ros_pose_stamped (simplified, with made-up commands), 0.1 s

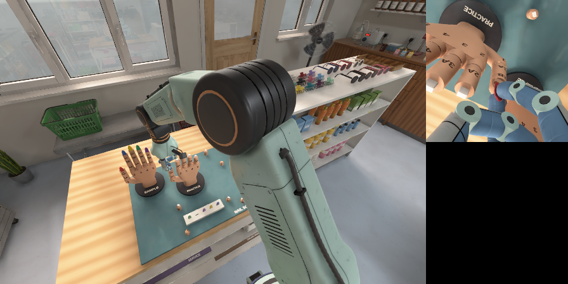R 507 137 187, 3 -3 -100, 0 100 -3, 13, tips 0 27 99, 7 4 147, -7 4 146. Base. Camera 46 173 712, 66 -32 -68, -44 -90 0
pose: {position: {x: 0.5071, y: 0.1367, z: 0.1868}, orientation: {x: 0.000, y: 1.000, z: -0.014, w: 0.014}}
gripper: {position: 0.0129}
thumb: {thumb_x: 0.0000, thumb_y: 0.0269, thumb_z: 0.0986}
index: {index_x: 0.0072, index_y: 0.0044, index_z: 0.1469}
middle: {middle_x: -0.0072, middle_y: 0.0036, middle_z: 0.1465}
base: {forward: 0.0000, left: 0.0000, turn_left: 0.000}

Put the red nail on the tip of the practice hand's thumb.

pose: {position: {x: 0.5071, y: 0.1365, z: 0.1850}, orientation: {x: 0.000, y: 1.000, z: -0.015, w: 0.013}}
gripper: {position: 0.0162}
thumb: {thumb_x: 0.0000, thumb_y: 0.0264, thumb_z: 0.0977}
index: {index_x: 0.0081, index_y: 0.0084, index_z: 0.1468}
middle: {middle_x: -0.0102, middle_y: 0.0046, middle_z: 0.1465}
